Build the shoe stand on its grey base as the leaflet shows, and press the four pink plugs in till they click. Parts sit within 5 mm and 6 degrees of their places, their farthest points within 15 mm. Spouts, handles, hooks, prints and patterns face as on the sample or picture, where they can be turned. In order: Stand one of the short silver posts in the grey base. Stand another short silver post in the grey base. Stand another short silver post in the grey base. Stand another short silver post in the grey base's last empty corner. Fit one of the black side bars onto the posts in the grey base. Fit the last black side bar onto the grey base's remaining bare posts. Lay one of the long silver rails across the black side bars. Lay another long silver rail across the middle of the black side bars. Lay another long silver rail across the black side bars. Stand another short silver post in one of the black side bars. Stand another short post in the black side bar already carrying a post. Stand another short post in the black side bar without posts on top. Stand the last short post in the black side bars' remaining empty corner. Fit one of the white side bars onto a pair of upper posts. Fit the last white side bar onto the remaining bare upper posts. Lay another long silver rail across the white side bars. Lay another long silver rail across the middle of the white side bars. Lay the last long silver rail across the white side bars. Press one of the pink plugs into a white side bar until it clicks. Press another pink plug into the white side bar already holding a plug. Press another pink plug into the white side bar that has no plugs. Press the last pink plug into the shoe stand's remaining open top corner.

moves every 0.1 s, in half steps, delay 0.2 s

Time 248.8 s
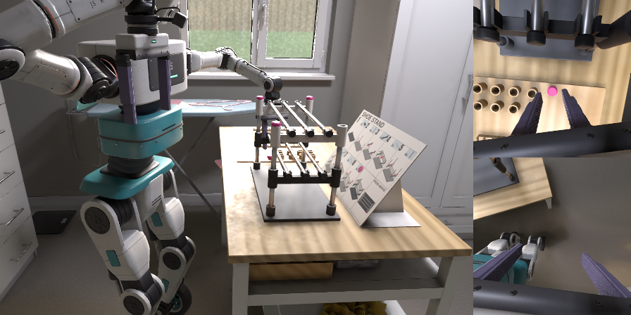C522 R451552440500600500466500406128e400513393 L538628593501600496404500472043e487539646

L500522500
hold
hold
L500500500500500500460
L500500500500500500460
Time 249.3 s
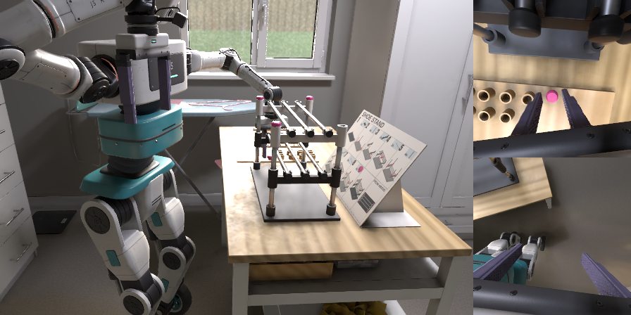C522 R451552440500600500466500406128e400513393 L538636593501600497404500472043e489539645

L500502500500500500460
hold
hold
L500500500500500500471
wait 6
L501500502
hold
hold
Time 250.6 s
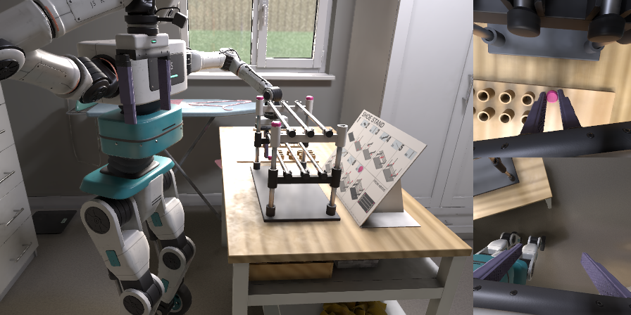C522 R451552440500600500466500406128e400513393 L538636593501600497404500472025e489539645

hold
L500476500
L500448500
L504424494
L513410488
L517404484
